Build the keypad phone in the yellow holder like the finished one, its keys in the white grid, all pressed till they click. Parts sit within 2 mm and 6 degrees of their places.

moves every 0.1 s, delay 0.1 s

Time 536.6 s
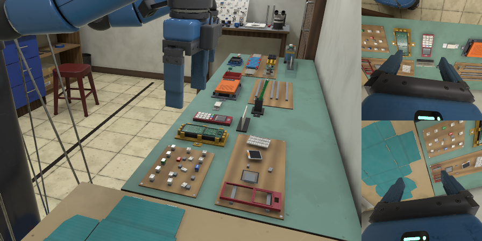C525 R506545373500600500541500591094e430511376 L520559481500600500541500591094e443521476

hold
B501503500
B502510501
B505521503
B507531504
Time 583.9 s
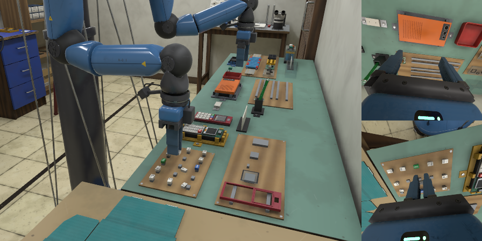C525 R501598417500600499530500595014e428540449 L565576557500600500534500594094e488539548

R518500550
R518500549
R517501546
R515502542
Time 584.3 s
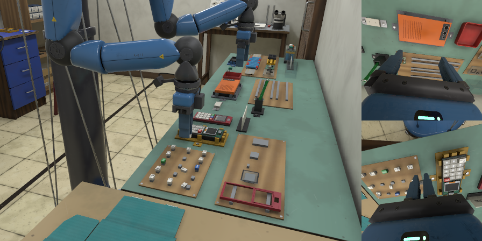C525 R508598439500600499530501595014e428540446 L565576557500600500534500594094e488539548

R511502532
R508502521
R504502512
R502502506
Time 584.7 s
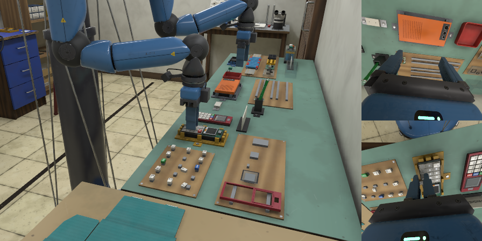C525 R512599452500600500530500595014e432540444 L565577557500600500534500594094e488539548

hold
hold
hold
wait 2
R500504501
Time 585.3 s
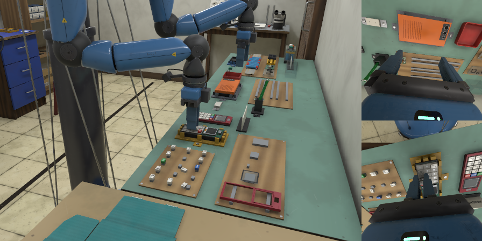C525 R512599453500600500530500595014e433540444 L565576557500600500534500594094e488539548

R500509501
R500511500
R500511500
R500511500
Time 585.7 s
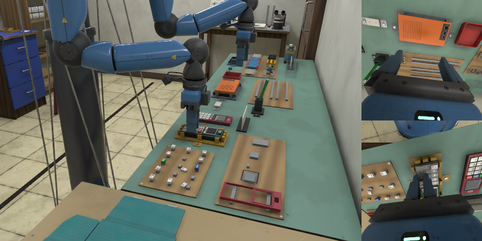C525 R513602453501600500530500595014e433540444 L564576557500600500534500594094e488539548

R499511500500500501500
hold
hold
R500505500
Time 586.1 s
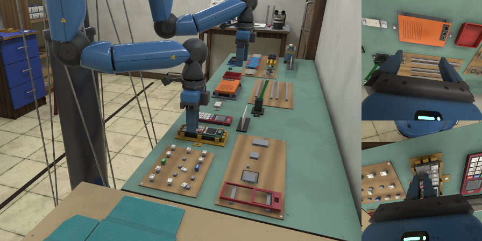C525 R512602453501600499530500595014e433540444 L564576557500600500534500594094e488539548

R500501500501500501510
R500500500501500501506
hold
hold
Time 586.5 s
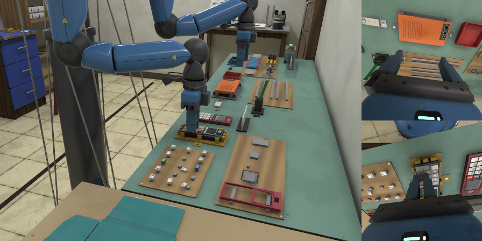C525 R513602453500600500530500595020e433540444 L565577557500600500534500594094e488539548

hold
hold
R500492500
R499487499500500500504
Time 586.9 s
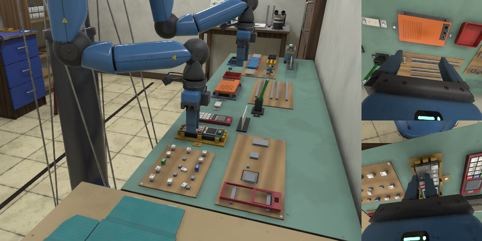C525 R512601453500600500530500595020e433540444 L565576557500600500534500594094e488539548

R496491492
R491497482
R484500470
R479500461
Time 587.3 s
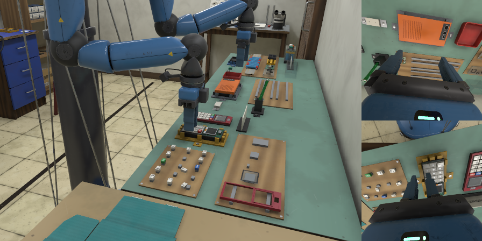C525 R510598447500600501530500595024e431540444 L565577557500600500534500594094e488539548

R477500457
R477500456
R477500456
R477500456
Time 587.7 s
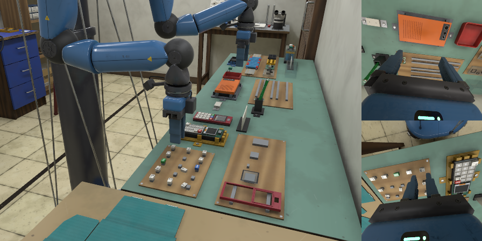C525 R500598428500600501530499595024e423539448 L565576557500600500534500594094e488539548

R477500455
R478500455
R479501458
R480502462499499501500
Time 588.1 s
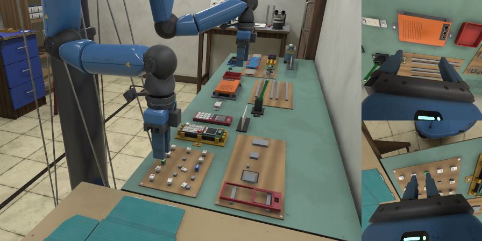C525 R491598408501600501530499595024e424539453 L565576557500600500534500594094e488539548

R486504472
R492504483
R495503490
R497502495499500500500
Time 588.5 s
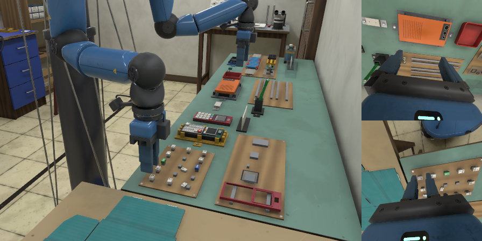C525 R486600397500600501529499596024e428539453 L565576557500600500534500594094e488539548

R499501498
hold
hold
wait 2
R500506500
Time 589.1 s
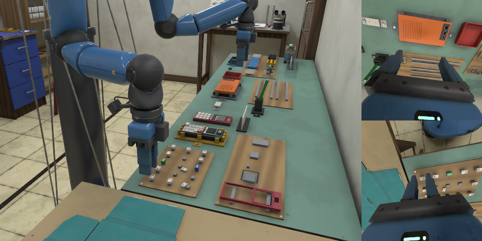C525 R485600396500600500529500596024e428539453 L565576557500600500534500594094e488539548

R500512500
R500511500
R500506500
R500503500
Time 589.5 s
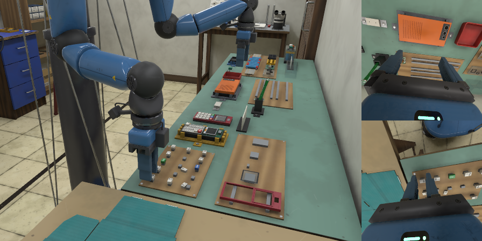C525 R485604396500600500529500596024e429540452 L565576557500600500534500594094e488539548

hold
hold
R500499500500500500477
hold
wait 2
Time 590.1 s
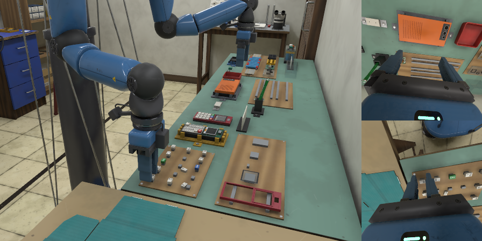C525 R485605396500600500529500596024e429540452 L565576557500600500534500594094e488539548

hold
hold
hold
hold
R500492500
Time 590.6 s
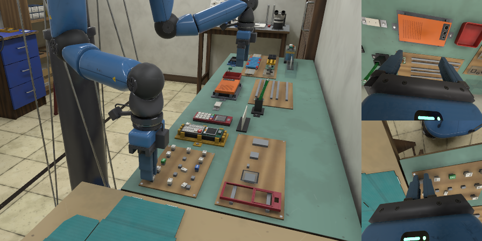C525 R485605396500600500529500596014e429540452 L565576557500600500534500594094e488539548

R500485501
R503486508
R508489517
R513493529
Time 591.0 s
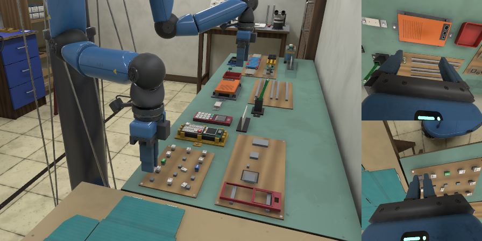C525 R486599399500600500530500596014e428539453 L565576557500600500534500594094e488539548

R518497539
R520499544
R521499545
R521500545
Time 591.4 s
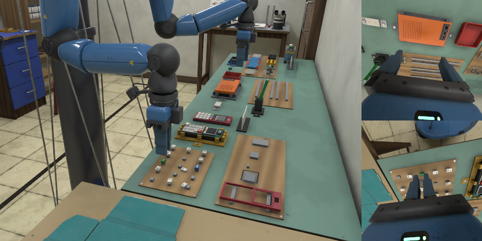C525 R494598416500600499529501596014e423539452 L565576557500600500534500594094e488539548

R521500545
R522500546
R522500546501501500500
R520501542
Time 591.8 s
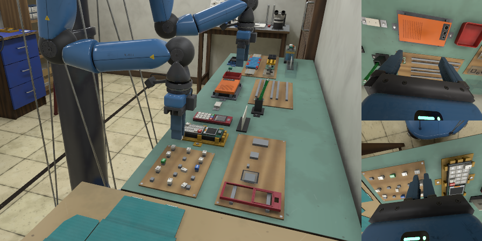C525 R503598437500600499530501595014e423539447 L565576557500600500534500594094e488539548

R518501538
R513502528
R509502518
R505502510
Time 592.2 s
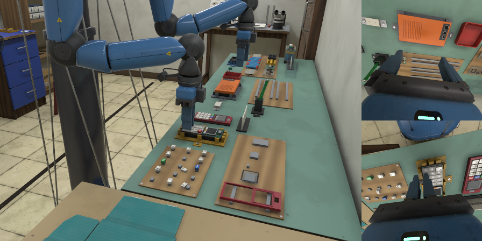C525 R509599451499600500530501595014e429540444 L565577557500600500534500594094e488539548

R503501505
R501501502
hold
hold
hold
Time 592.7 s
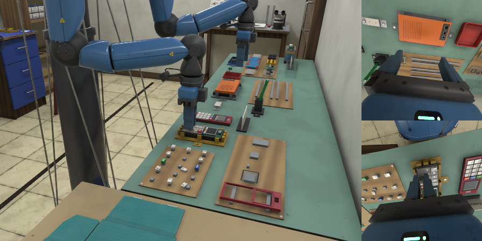C525 R510599454500600500530500595014e431540444 L565576557500600500534500594094e488539548

hold
R500504500
R500509500
R500511500
R500511500
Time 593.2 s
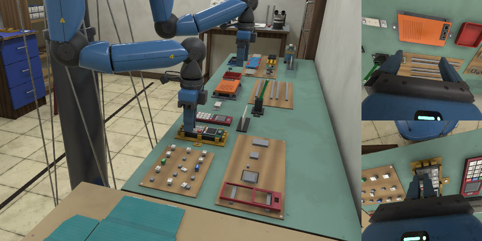C525 R510602453499600500530500595014e431540444 L565576557500600500534500594094e488539548

R499511500
hold
hold
R499505500
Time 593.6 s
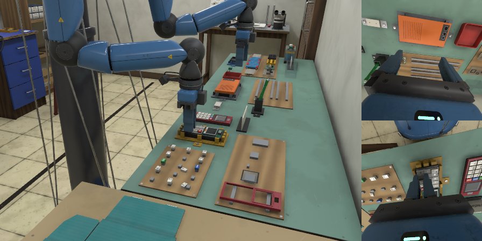C525 R510602453501600500530500595014e431540444 L564576557500600500534500594094e488539548

R499501500500499501510
R499500500500500500506
R500500500501500500500
hold
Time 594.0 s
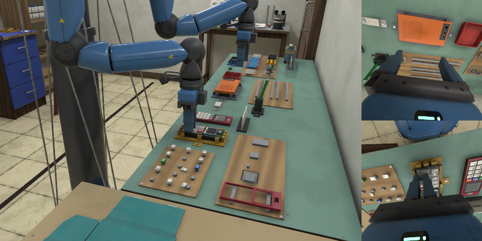C525 R510602453500600500530500595018e431540444 L565577557500600500534500594094e488539548

hold
hold
hold
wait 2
R499493500
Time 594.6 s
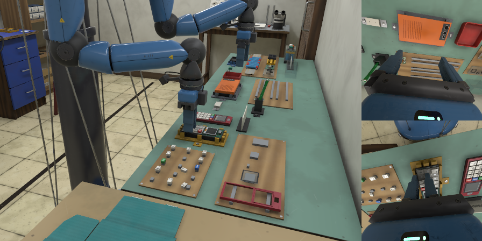C525 R510602453500600500530500595020e431540444 L565576557500600500534500594094e488539548

R500487499500498500500
R502491491500487500500
R504497481500475500500
R505500472499464500500
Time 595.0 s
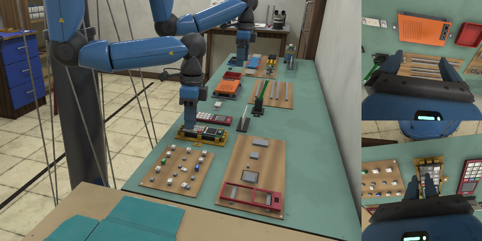C525 R511598451500600500516500599020e431540444 L565576557500600500534500594094e488539548

R506500467499457500500
R506500466500454500500
R506500466500453500500
R507500465499453500500
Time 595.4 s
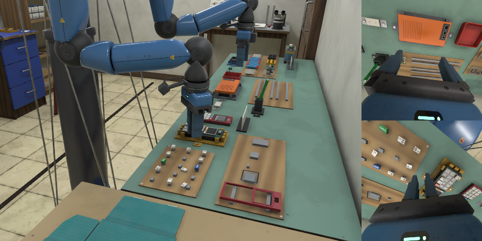C525 R514598436500600501453499588020e434540445 L565576557500600500534500594094e488539548

R507501464499453500500
R506502467499460500500
R504504474499475500500
R503504483500487500500
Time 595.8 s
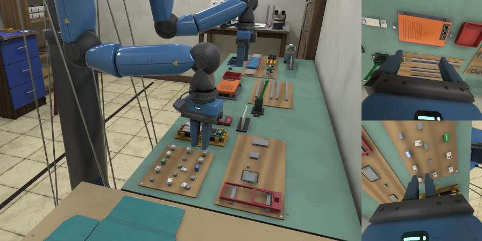C525 R517599421500600500410500543020e440540444 L565576557500600500534500594094e488539548

R502503490
R501501495499499500500
hold
hold
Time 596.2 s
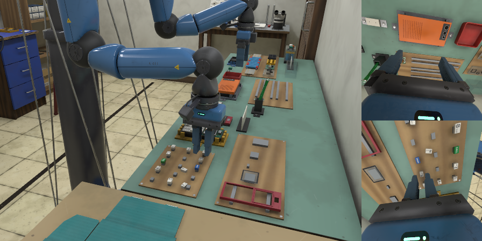C525 R518600417500600500407500536020e442540443 L565576557500600500534500594094e488539548

hold
hold
hold
R500507501
R500513501
